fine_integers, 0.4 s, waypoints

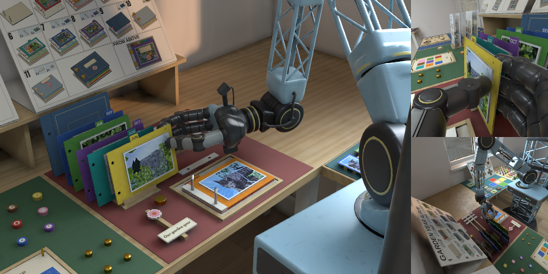R 563 111 97, 22 97 -7, 96 -23 -18, 0, tips 0 5 168, 30 25 177, 0 25 177, -30 25 177. Camera -335 735 747, 68 -54 -50, -62 -78 0
56321,11145,9741,-14912,-9821,-12066,0,0,451,16772,3034,2480,17695,0,2511,17669,-3034,2531,17689

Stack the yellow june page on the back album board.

57236,-4470,11626,-15647,-9120,-10949,0,0,1589,16186,3034,1144,17194,0,1175,17171,-3034,1187,17197
